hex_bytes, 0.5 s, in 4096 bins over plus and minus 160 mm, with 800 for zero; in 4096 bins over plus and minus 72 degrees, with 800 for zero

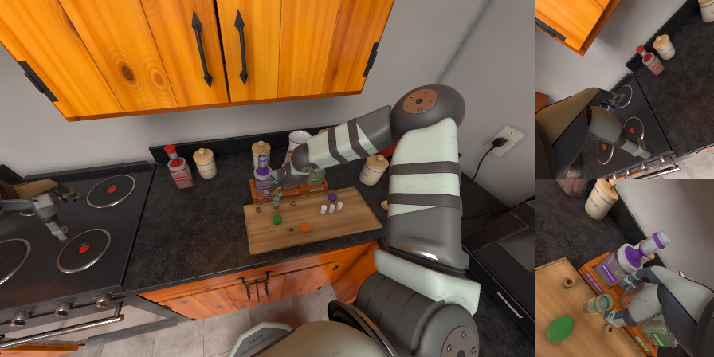R 35 537 446, 0 100 0, -31 0 95, 47, tips 13 9 105, 20 69 105, 5 69 105, -8 34 55. L -388 319 197, 0 100 0, 43 0 -90, 81, tips 13 10 103, 18 -89 104, 3 -89 105, -11 -90 102. Base. Camera 669, 0 73 68, 100 0 0

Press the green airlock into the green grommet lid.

7F780189F8008008006AD8008008008008008008008008008008008008018047FE800800800000800800800800800800800800800800800800800800800
